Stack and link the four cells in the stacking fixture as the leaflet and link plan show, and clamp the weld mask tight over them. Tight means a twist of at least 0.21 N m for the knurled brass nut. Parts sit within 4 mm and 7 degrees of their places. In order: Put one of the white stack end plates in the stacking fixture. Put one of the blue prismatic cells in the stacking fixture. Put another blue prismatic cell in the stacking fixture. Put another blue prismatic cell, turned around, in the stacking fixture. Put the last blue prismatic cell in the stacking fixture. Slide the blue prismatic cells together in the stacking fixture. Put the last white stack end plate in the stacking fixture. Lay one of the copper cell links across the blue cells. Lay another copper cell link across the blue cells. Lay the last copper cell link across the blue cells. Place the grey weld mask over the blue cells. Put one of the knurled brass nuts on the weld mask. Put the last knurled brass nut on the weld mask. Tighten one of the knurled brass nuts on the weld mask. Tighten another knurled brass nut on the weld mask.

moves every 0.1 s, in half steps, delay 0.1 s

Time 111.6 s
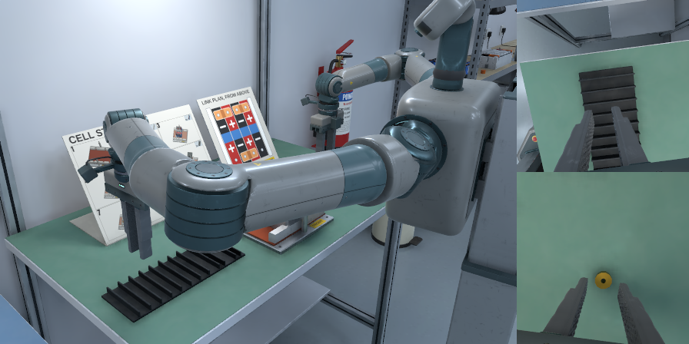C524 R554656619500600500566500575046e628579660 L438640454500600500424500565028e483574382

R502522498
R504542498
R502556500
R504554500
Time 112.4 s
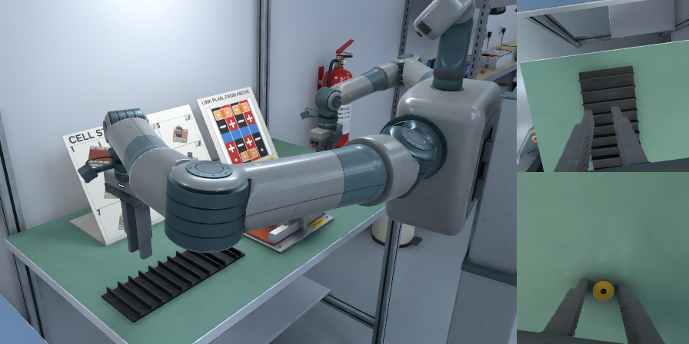C524 R554668619500600500566500575046e627585660 L438640454500600500424500565028e483574382

hold
R502498500500500502460
R502498500500500500460
R502498500500500500460
R502500500500500500490
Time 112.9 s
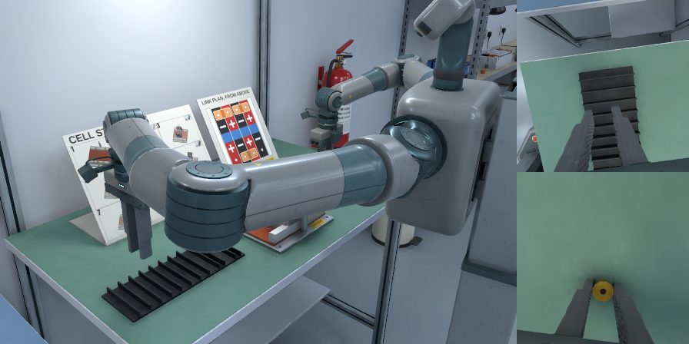C524 R554668619500600500566500575029e627585660 L438640454500600500424500565028e483574382

R502498500500500500490
R502498500500500500490
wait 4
L505482507500498500518
L510470517500492500500
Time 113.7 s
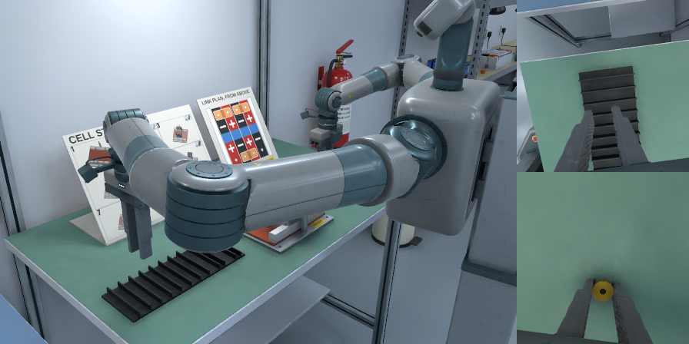C524 R554668619500600500566500575029e627585660 L438639455501600500423500564046e483574382

L525466553500480502500
L542476588500464502500
R502500500 L557486624500452500500
L565494641500446500500e443456595
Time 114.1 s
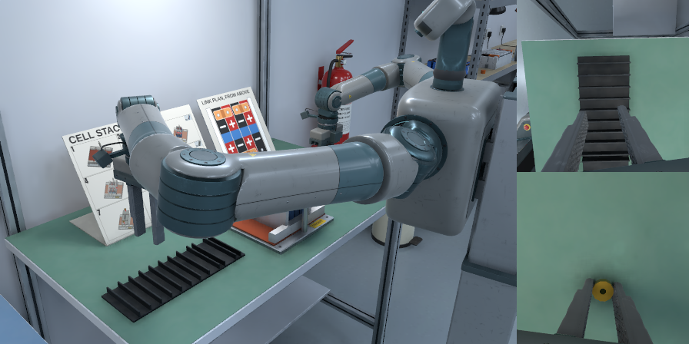C524 R554668619500600500566500575029e627585660 L446635471500600500411500546046e478569390

L569496649500442500500e441452611
L569494649502442500500e444454623
L571494649502440500500e450454630
L570494651502442498500e455456638
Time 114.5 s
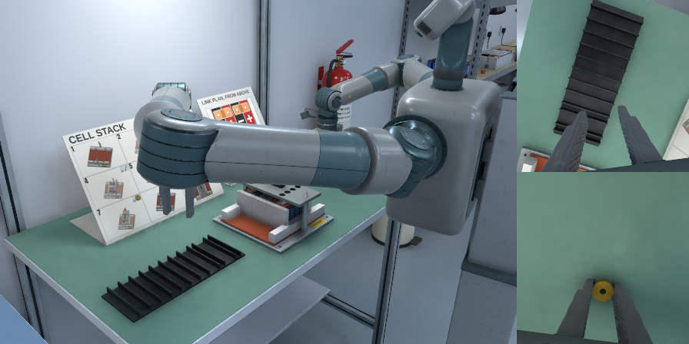C524 R554668619500600500566500575029e627585660 L457635497499600499401500512046e468561410

L570496651502442500500e462458647
L570496651502442500500e472460654
L569496649502440500500e482464655
L569494649504440500500e491468658
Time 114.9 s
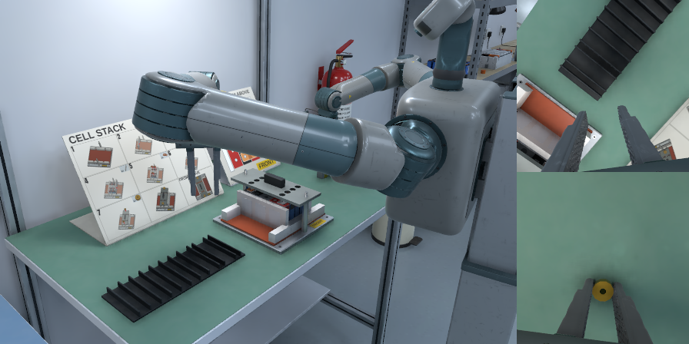C524 R554668619500600500566500575029e627585660 L470634523500600499403500476046e463553437

L569494649504440500500e501472659
L569494649502442500500e511476660
L569494649502442500500e521480661
L569496649502442500500e533484662
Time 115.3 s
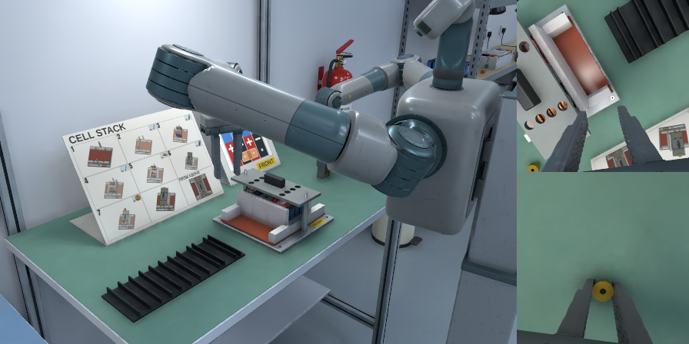C524 R554668619500600500566500575029e627585660 L480634547500600499415499447046e465548465

L569496649502440500500e542488657
L569496649502440500500e552492653
L567496649502442500500
L567502647504442500500
